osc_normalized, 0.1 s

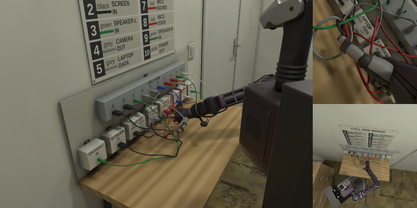R 505 156 888, 38 22 -90, 36 86 36, 34, tips 97 34 43, 24 127 72, 5 34 54, -8 32 50, -18 32 46. Base. Camera -424 430 1422, 90 -18 -40, -21 -98 -5

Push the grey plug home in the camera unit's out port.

[-0.002, -0.012, -0.001, 0.000, 0.000, 0.000, 0.24, 0.000, 0.000, 0.000, -0.003, -0.004, 0.008, 0.000, 0.000, 0.000, 0.000, 0.000, 0.000, 0.000, 0.000, 0.000, 0.000, 0.000, 0.000]
